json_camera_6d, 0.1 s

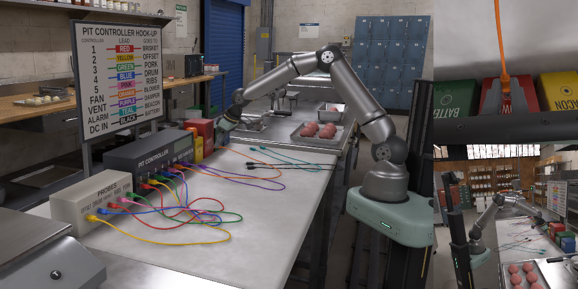R 6 -1 1621, -41 82 40, -39 24 -89, 12. Camera 478, 1 -97 -26
{"arm": {"position": [0.006, -0.001, 1.621], "rotation": [0.825, 0.518, -0.227, -0.394, 0.238, -0.888], "gripper": 0.012}}

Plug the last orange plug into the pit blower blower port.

{"arm": {"position": [-0.001, 0.000, 1.622], "rotation": [0.825, 0.520, -0.221, -0.388, 0.238, -0.890], "gripper": 0.000}}
